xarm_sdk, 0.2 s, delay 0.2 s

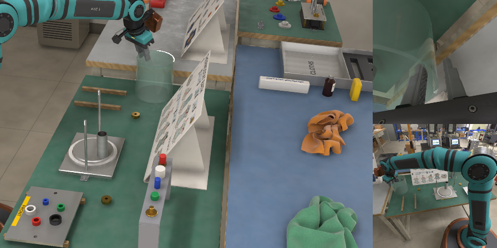R 715 462 894, 29 19 -94, -54 84 0, 24. Camera 334 -1427 1841, 24 80 -54, 97 -24 7
arm.set_servo_cartesian([714.9, 462.0, 893.6, 179.8, 20.5, -147.5])
arm.set_gripper_position(188)

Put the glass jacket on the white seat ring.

arm.set_servo_cartesian([715.0, 461.9, 867.7, 179.8, 20.5, -147.5])
